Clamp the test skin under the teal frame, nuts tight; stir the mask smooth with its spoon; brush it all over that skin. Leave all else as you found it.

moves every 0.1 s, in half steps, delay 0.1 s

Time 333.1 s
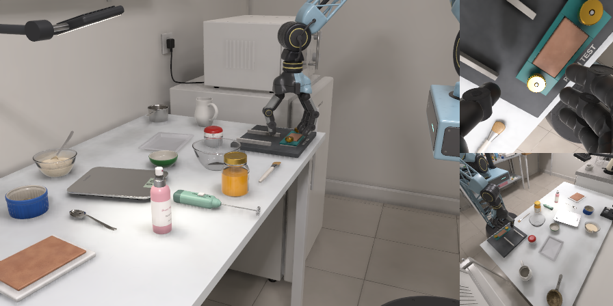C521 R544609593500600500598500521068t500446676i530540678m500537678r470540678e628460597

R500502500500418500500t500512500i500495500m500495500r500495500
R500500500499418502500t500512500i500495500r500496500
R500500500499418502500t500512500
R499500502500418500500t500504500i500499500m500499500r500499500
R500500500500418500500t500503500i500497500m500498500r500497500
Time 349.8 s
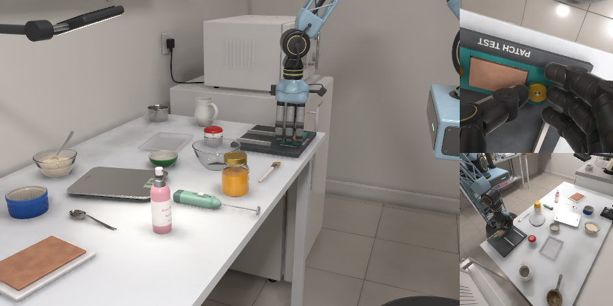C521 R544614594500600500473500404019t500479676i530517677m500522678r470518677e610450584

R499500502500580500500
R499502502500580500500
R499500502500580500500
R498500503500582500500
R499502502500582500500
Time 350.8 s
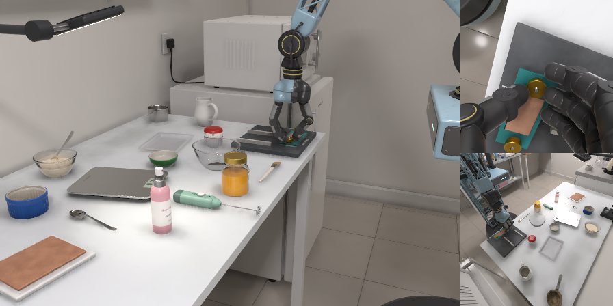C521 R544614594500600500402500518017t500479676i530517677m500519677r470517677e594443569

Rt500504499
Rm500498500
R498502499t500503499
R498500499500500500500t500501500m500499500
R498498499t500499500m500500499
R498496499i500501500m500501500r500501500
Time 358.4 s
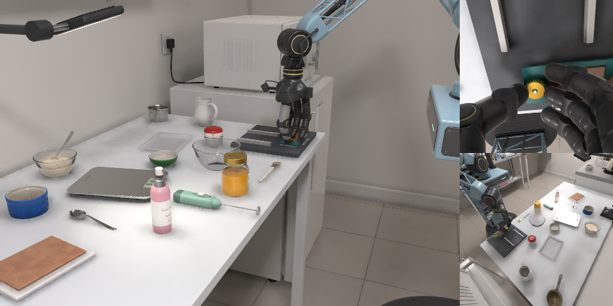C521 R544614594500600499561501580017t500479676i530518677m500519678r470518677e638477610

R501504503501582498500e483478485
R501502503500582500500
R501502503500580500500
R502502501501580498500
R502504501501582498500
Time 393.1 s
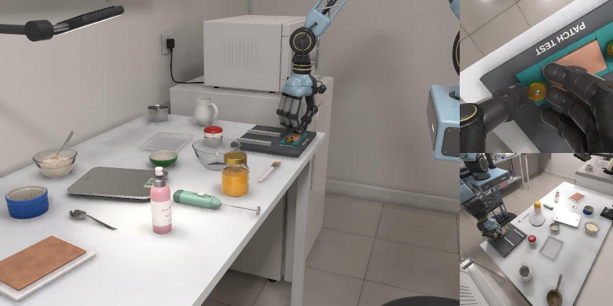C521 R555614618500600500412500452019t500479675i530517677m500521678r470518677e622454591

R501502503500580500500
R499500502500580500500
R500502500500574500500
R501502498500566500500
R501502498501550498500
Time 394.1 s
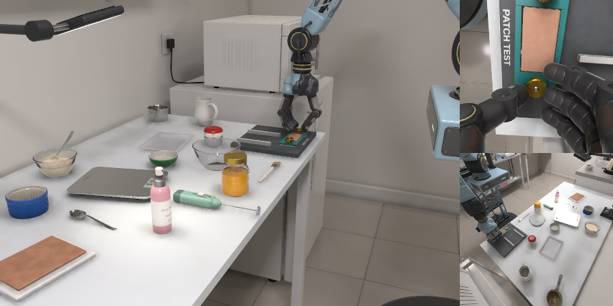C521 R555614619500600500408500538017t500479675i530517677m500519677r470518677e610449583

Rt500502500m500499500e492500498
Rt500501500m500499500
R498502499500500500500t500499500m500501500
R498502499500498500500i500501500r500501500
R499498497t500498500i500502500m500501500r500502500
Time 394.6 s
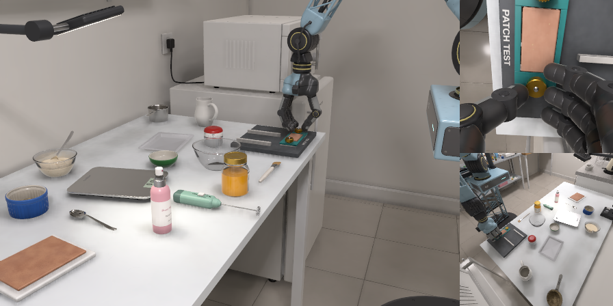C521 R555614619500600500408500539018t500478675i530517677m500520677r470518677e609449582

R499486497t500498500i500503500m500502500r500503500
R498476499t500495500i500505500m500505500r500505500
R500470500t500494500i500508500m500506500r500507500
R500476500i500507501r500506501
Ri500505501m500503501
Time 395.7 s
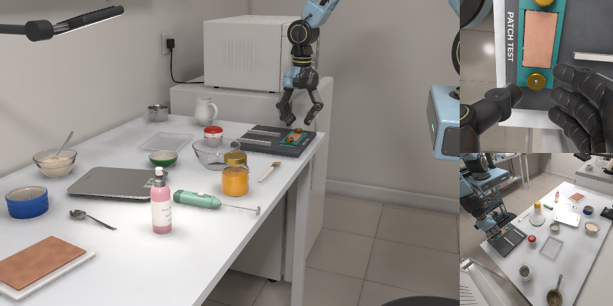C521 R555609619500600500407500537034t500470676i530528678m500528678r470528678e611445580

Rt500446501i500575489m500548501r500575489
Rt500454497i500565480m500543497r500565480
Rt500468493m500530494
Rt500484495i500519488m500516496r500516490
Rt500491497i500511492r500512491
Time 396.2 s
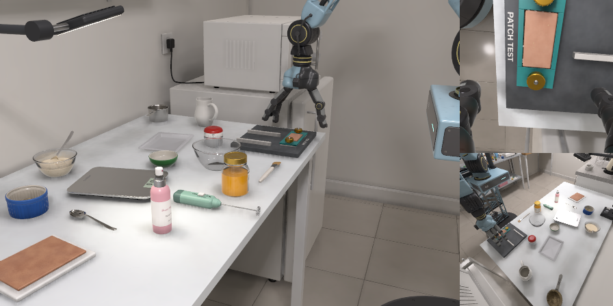C521 R555609619500600500407500537145t500415679i530611667m500583680r470611667e611446580

Rt500496498i500508494r500510492
R500500500500486500500t500502500i500506495m500497500r500507494
R500502500500454500500t500506500m500493500
R500502500500430500500t500509500m500490500
R502502501500422500500t500510499m500490499
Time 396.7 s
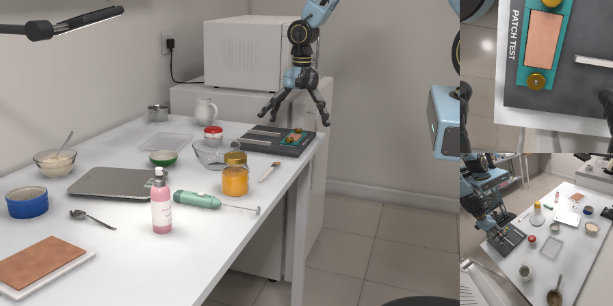C521 R555609619500600500403500523152t500411677i530624658m500586679r470624657e613446581

R502502501500422500500t500510499m500490499
R500502500500424500500t500508499m500490499
R500504500500424500500t500507500m500490500
R501504498500422500500t500506500m500489500
R501502498500422500500t500507500m500489501
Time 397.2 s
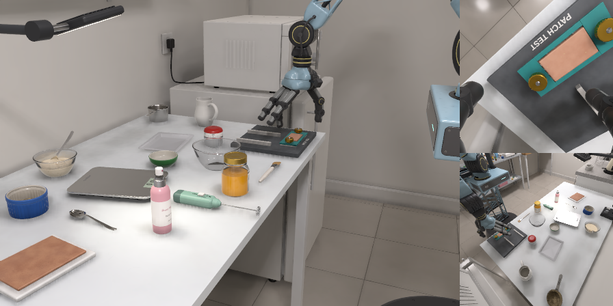C521 R555609619500600500411500454123t500424676i530624657m500570678r470624657e621450587

R500502500500422500500t500508499m500488500
R500504500498424499500t500508500m500488500
R500502500498424499500t500508500m500488500
R500502500500422500500t500508500m500489498
R500502500500422500500t500509500m500489493e538526527
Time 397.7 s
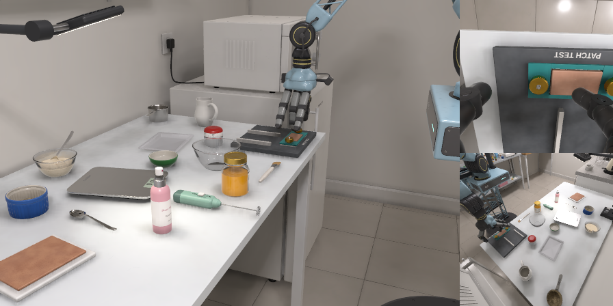C521 R555610619500600500464500407095t500434676i530624657m500553678r470625657e629455594

R501504498499424502500t500510500m500489488
R502504501499424502500t500510500m500489485
R500502500500422500500t500510500m500490489
R500502500500422500500t500509496m500491494
R500504500500422500500t500510491m500497498
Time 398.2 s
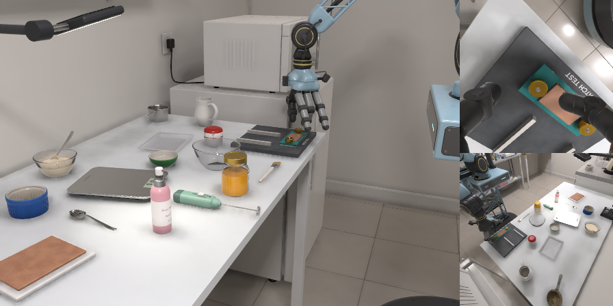C521 R555611619500600500535500406064t500447676i530624657m500534662r470625657e638462600

R500504500500422500500t500511486m500497499
R499502497500422500500t500511485m500498500
R500502500500424500500t500510490m500498500
R500502500500424500500t500509495
R500502500500422500500t500497505i500499501m500496499r500499501
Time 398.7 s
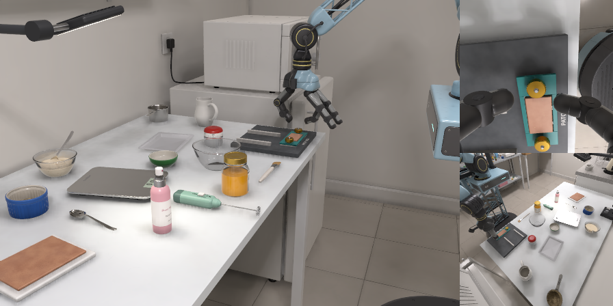C521 R555611619500600500588500453041t500464659i530624657m500529660r470625657e645470605

R501502498499422502500t500494504i500501500m500499500r500501500e529534517
R500500500499422502500t500497499
R502500501500422500500t500503496m500501500
R500500500500422500500m500501500r500499501
R499502497500422500500t500503499
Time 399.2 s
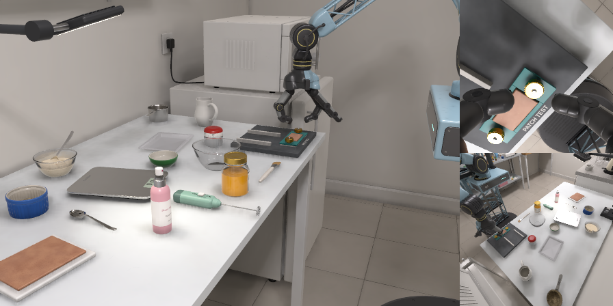C521 R555611619500600500597500523040t500464659i530625657m500527660r470624657e651478609

R500504500500424500500t500503500
R499504497500424500500t500503500e520532514
R500504500500422500500t500503500
R502504501499436502500
R500502500500466500500
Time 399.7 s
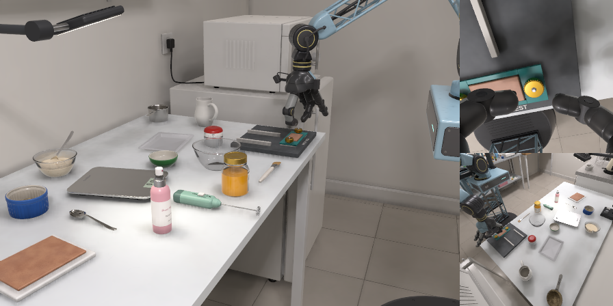C521 R555612619500600500558500581036t500468658i530624658m500528660r470625657e656486613

hold
hold
hold
R501516498
R498530496
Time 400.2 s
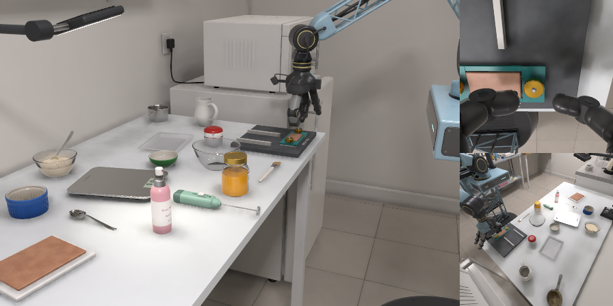C521 R555613619500600500545500589035t500469658i530624658m500528660r470625657e656487613

R498534496
R498526499
R501516498
hold
hold
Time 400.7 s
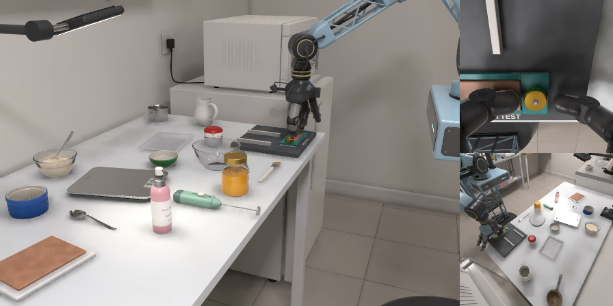C521 R555619619500600500545500589035t500470658i530624658m500528660r470625657e654491615

R500500500500502500500t500501500m500498500
Rt500504500m500495500
hold
Rt500504500m500495500
Rt500503500m500495500
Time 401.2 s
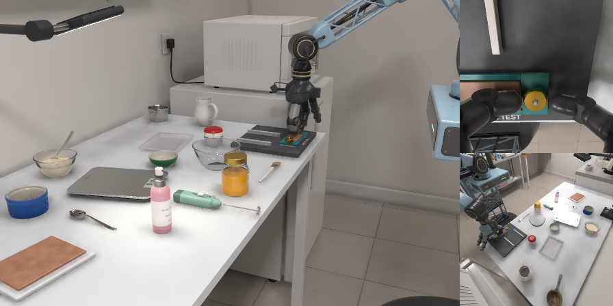C521 R555619619500600500546500589028t500473658i530624658m500524660r470625657e655491615

Rt500503500m500495500
Rt500503500m500495500
Rt500504500m500500499
Rt500503498i500499500m500493496r500499501
R500500500500504500500t500507496i500496504m500485492r500495504
R500500500500528500500t500511493i500492506m500479488r500491507
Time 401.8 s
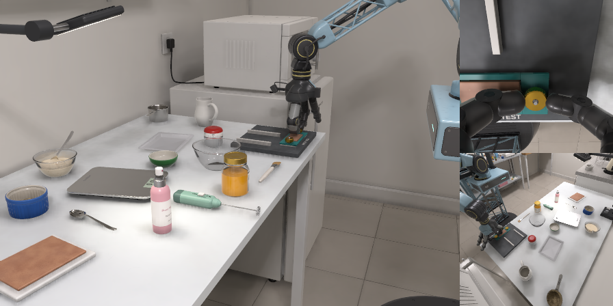C521 R555619619500600500546500589021t500476658i530622660m500520660r470624658e655491615

R501500498500554500500i500492506m500480489r500492507
R501500498500568500500t500512494i500492506m500480489r500492506e491484495
R501500498500572500500i500492505r500492506
R501500498500572500500i500492505r500492505
R501500498501570498500i500492505r500492505
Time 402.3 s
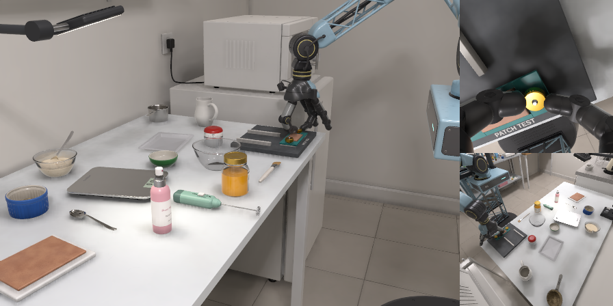C521 R555619618500600499581501559018t500477657i530611668m500518659r470613667e653487614

R501500498501570498500i500492505r500492505e484480491
R500500500501572498500i500492504r500492505
R500500500500572500500
R500500500500572500500
R501500498501572498500i500496502e482478492
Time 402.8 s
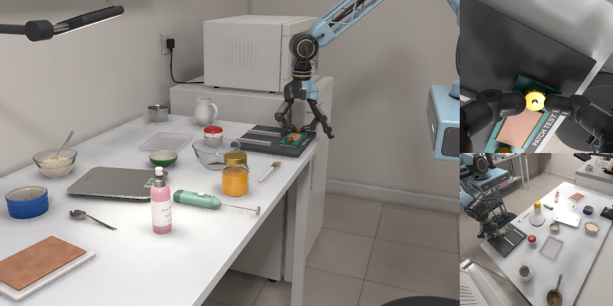C521 R555619618500600500600500491018t500477657i530598675m500518659r470601674e649481611

R500500500501572498500
R500502500500572500500
R501502503500572500500
R502502501500572500500
R501504498501568498500
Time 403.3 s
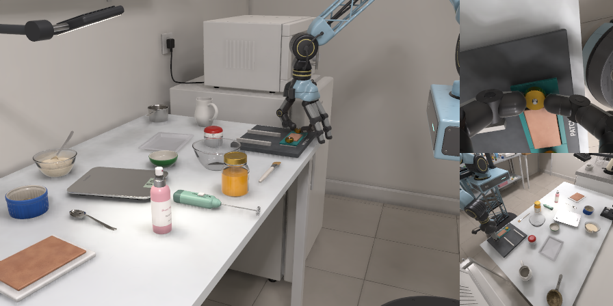C521 R555619618500600500574500433018t500477657i530595676m500518659r470600675e643475608

R501504498500544500500
hold
hold
hold
R502504501498502499500t500506497m500489495
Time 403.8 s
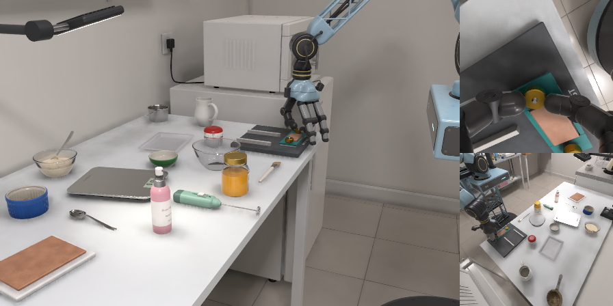C521 R555619618499600500555501416019t500476657i530595676m500518659r470600675e640471606

Rt500499500m500499500
Rm500501500
R503504499500498500500t500499500
R499492497500496500500t500499500m500501500
R498480492500492500500t500498500m500501500e508492493
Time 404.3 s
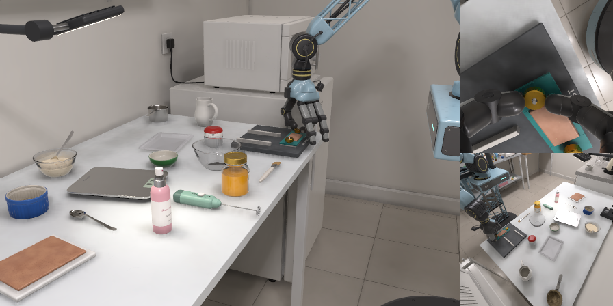C521 R555619618500600500554500416021t500475657i530595676m500519659r470600675e640471606

R489472475500480500500t500495500i500504498m500506500r500503498e507490492
R478470457500466500500t500494501i500516491m500508501r500513492e500490493
R470476441500452500500t500496501i500522487r500519488
R466482427500442500500i500521486r500518487
R462494418500434500500i500515489m500502500
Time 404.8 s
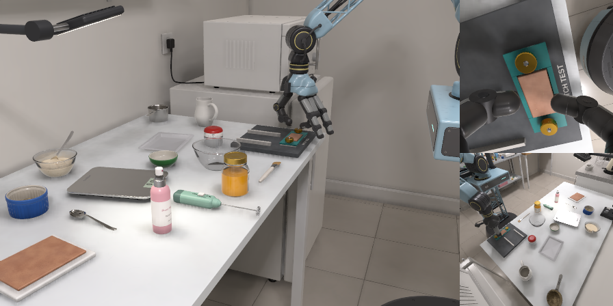C521 R550612608500600500576500435033t500470657i530612667m500527660r470614666e640469605

R462502418500434500500i500509493r500508494
R474504445498458499500i500505496r500505496
R490502481498484499500i500502498
hold
hold
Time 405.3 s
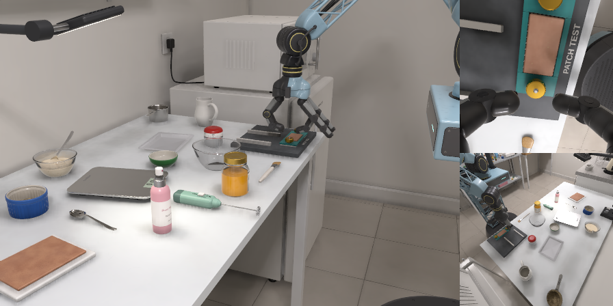C521 R544612594501600500595500468035t500470658i530623658m500528660r470624658e633470605

R499506497499488502500i500503497
R499514497500476500500
R499522497500476500500
R499524497500484500500
R501526498500492500500e496522514
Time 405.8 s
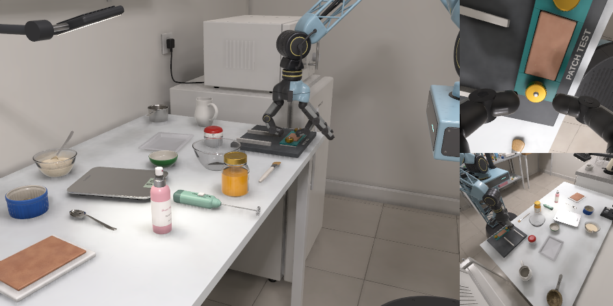C521 R544615594500600500598500480035t500470658i530622659m500528660r470624657e633473607

R500524500
R500514500
R500504500
hold
R500500500
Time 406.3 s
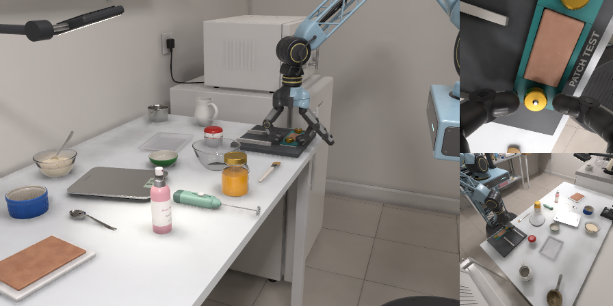C521 R544619593500600500599500484035t500470658i530622659m500528660r470624657e632476609

Rt500502500i500503498m500498500
Rt500505500m500495500
hold
Rt500504500m500495500
Rt500503500m500495500
Rm500495500
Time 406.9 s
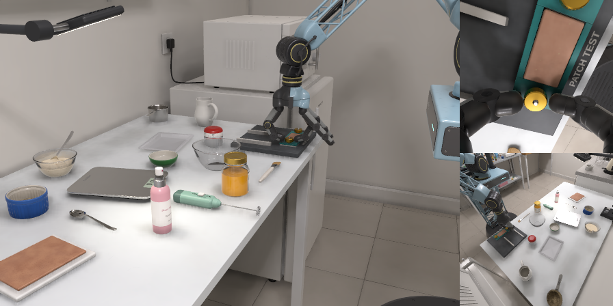C521 R544619593500600500599500484026t500474658i530624657m500523660r470624657e632476609

Rt500503500m500495500
Rt500501499i500500501m500496498
Rt500505497i500494505m500489494r500497502
R498500499t500510494i500493506m500482489r500493506
R498500499500504500500t500511494i500490508m500481489r500492506
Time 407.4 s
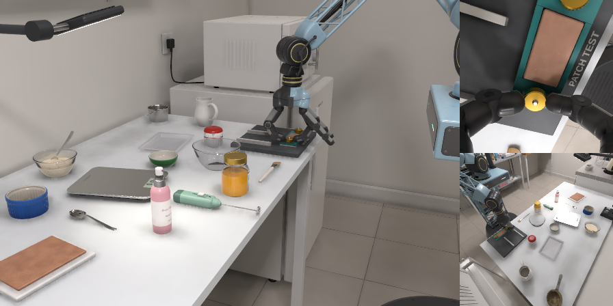C521 R544619593500600500599500484021t500476657i530624658m500520660r470623658e632476609

R498498499500528500500t500512495i500494505m500480490r500492506
R498498499500554500500i500496503m500480490r500492506
R498498499500568500500i500498502r500492505
R498500499500572500500i500498502r500492505e483480485
R498500499501572498500r500492505
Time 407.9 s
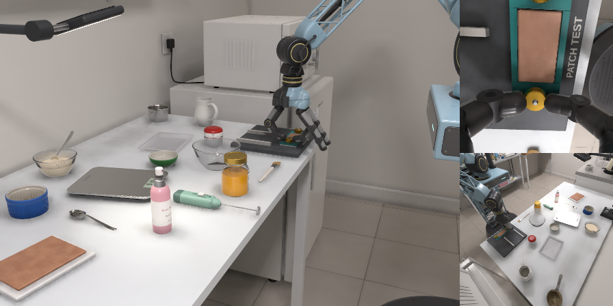C521 R544619593500600500591500459018t500477657i530611668m500519659r470613666e630473607

R498500499501572498500r500492505
R498500499500570500500i500497502r500492505e481480484
R498500499500570500500i500496503r500493503
R498500499500572500500
R498500499501572498500i500499500m500480489r500497501e478480482
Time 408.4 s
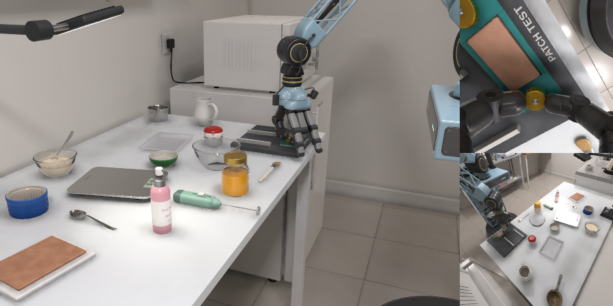C521 R544619593500600500541500409018t500477657i530607671m500518660r470599675e625467602

R498500499500570500500i500502498r500497501
R500500500500570500500
R500500500500572500500t500512494i500497501
R498500499500572500500i500494503
R500502500498572499500i500493504
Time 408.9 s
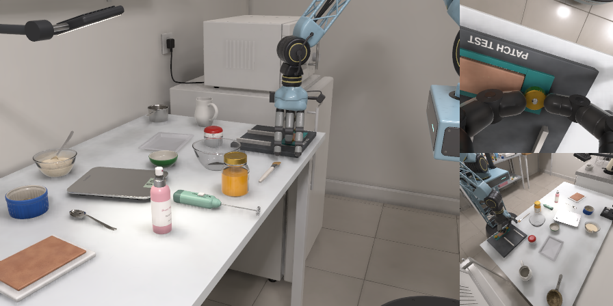C521 R543619593500600500484500401018t500477658i530607671m500518660r470595676e619461597

R503502499498568499500i500493503
R501502498500544500500
R501504498
Ri500498501
hold
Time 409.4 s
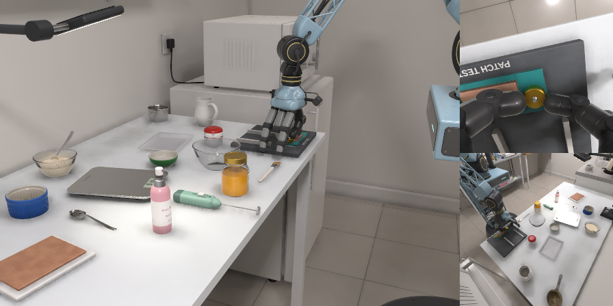C521 R543619593500600500437500422018t500477658i530596675m500518659r470595676e614457592

Rt500509495m500485492
R501504498500502500500t500503499i500501500m500495498e501506505
Rt500499500m500500501
Rm500501500
R501502498500498500500t500499500m500501500
R501488498t500499500m500502500
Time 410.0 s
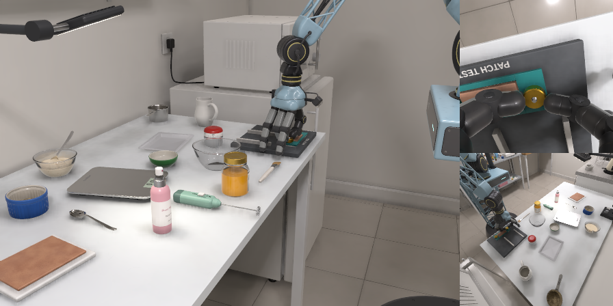C521 R543619593500600500436500423020t500476657i530596676m500518660r470595676e614458593

R500470500501496503500t500497500m500503500
R497450501502488513500t500493500i500509495m500508500r500510495
R496438502504482521500t500494500i500516491m500508500r500517491
R494428506506476529500t500497500i500517490r500517491
R491424504508472535500i500516489r500516490
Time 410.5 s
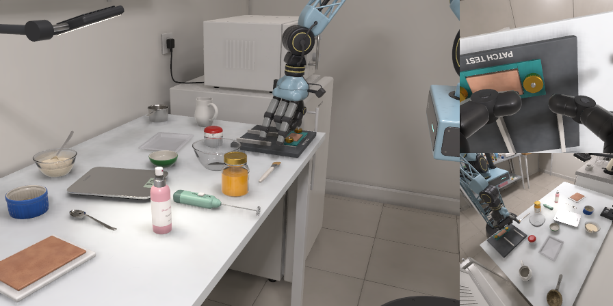C521 R542610593492600502442497418031t500471657i530604672m500525660r470603672e622451589

R493428505509470536500i500513490r500514490e590462469
R494436506509472536500i500510492r500511491e587474474
R493440505510474534500i500506495e589486482
R494438506512474535500e591492486
R495436504516474537500i500501499r500504496e594500490
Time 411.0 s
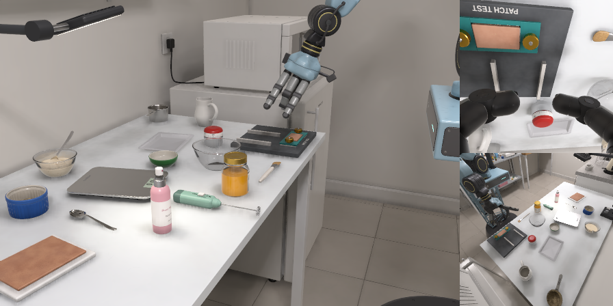C521 R540591595461592504467490406035t500470657i530623658m500528660r470622660e644442581

R494432503518472541500e598508490
R494428503520470542500r500503497
R494440506517476535500r500503497
R498470503510488519500
R496492502r500503497
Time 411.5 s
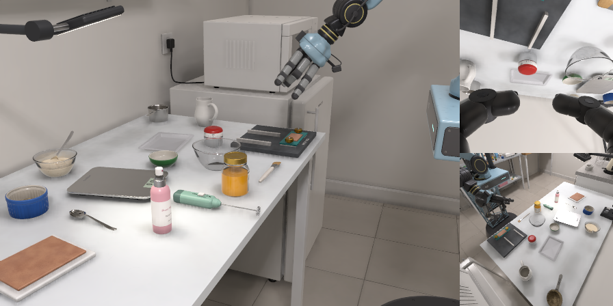C521 R538573595433574504492499400035t500470657i530624657m500528660r470620661e669444579

hold
Rr500503497
Rr500503497
R497502498502498501500t500502500m500499500r500506494
R483502493509492501500t500505500m500495500
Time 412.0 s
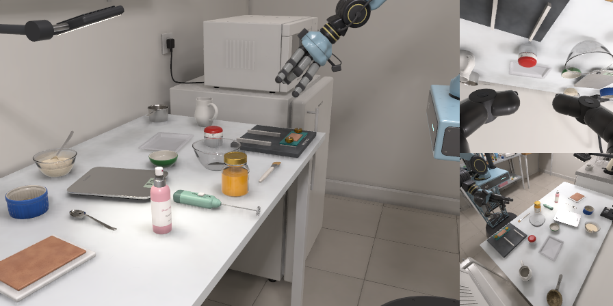C521 R537572596431572504494500400035t500470657i530624657m500528660r470618663e670444578

R469502486516484500500
R458500480522480499500t500501500m500499500e402452462
R460498481522480499500t500502499i500498501m500496498r500505496e401454456
R459498483522480501500t500499500i500500499m500499500r500506495e406460455
R459500483522480501500i500501499m500500501e413470459
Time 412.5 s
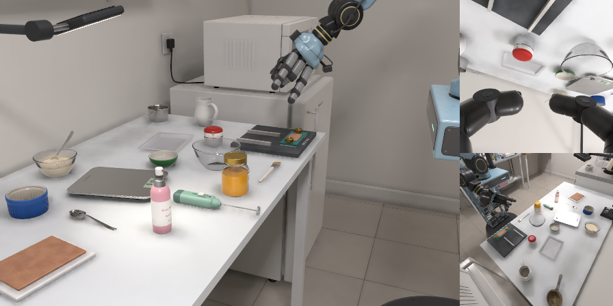C521 R530572592430571505508514401027t500474657i530624658m500524659r470619662e651435571

R459500483523480500500t500502499i500499502m500495499r500501499e420476463
R457498482523480500500t500501501i500501500m500500501r500501498
R458498480523480500500t500501500m500498499r500501499
R458500480523480500500t500501501i500501499m500502501
R454498480526478499500
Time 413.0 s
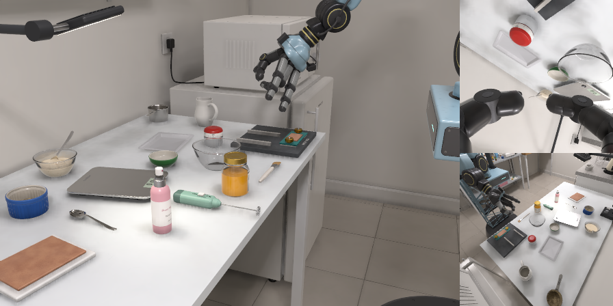C521 R518573587429570506526534410024t500475657i530624657m500521659r470623658e631429562

R452500479527478497500
R450500478528476500500i500502498
R450500478528476500500
R449500477529476498500
R445500475531474499500
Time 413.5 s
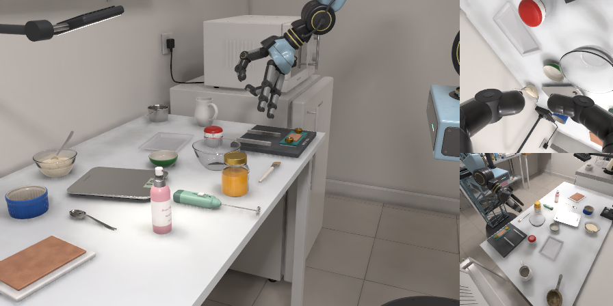C521 R506573582427568507544554428024t500475658i530622659m500522660r470625657e615428555

R443500474533474499500
R442500476533474499500
R440500472533472499500
R440500472533472499500
R439500474536472498500
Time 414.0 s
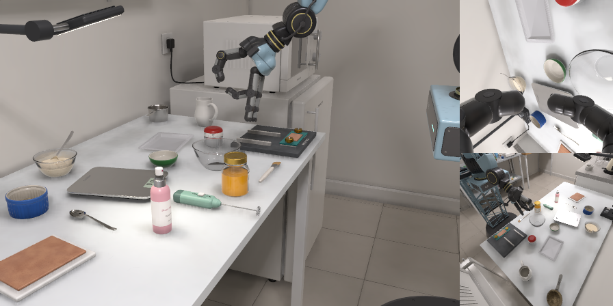C521 R490573575426567509559570460024t500475658i530622659m500522660r470625657e600429547

R436500470538472499500
R434500471538472499500
R434502471539470497500
R434500471539470497500
R432498470540470498500
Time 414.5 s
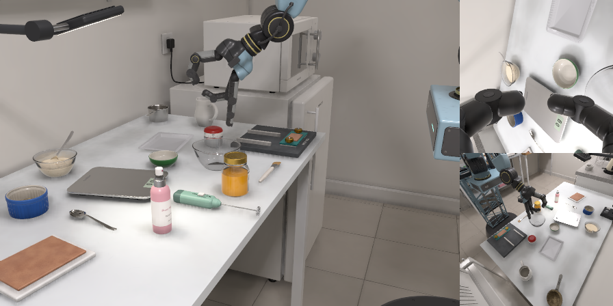C521 R475573568424565510565576498024t500475658i530622659m500522660r470625657e585431537

R430500469541470496500
R425500466543468497500
R423500465546468497500
R421502465547466495500e443526439
R417500463549466496500e444530437
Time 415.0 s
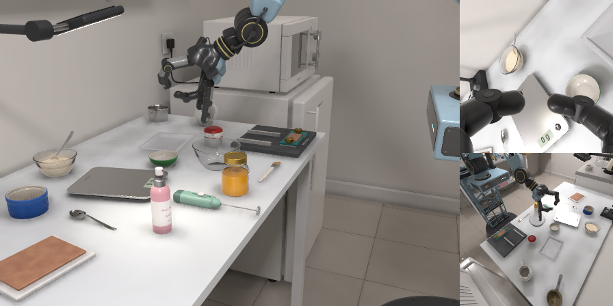C521 R456573559423563512560566545024t500475658i530622659m500522660r470625657e570436523

R414502464550464497500
R409502458554462494500
R405500456559462495500
R402500454561460494500
R405500456557462494500
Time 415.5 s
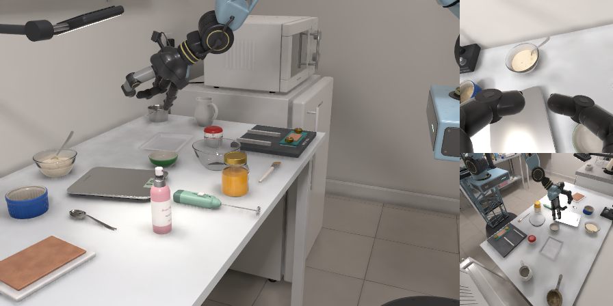C521 R433574549421560514539532586024t500475658i530622659m500522660r470625657e555446505

R439500474536478498500
R479500492513492501500
hold
hold
hold
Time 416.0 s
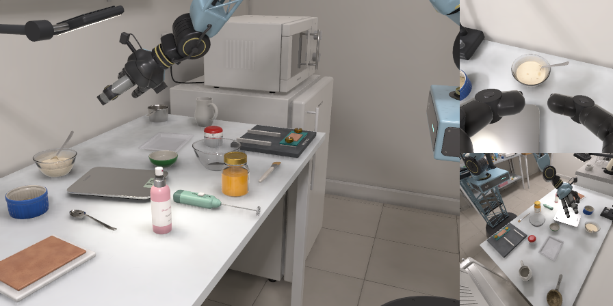C521 R418574542420557515519500598024t500475658i530622659m500522660r470625657e548454493

hold
R503500502
hold
hold
hold
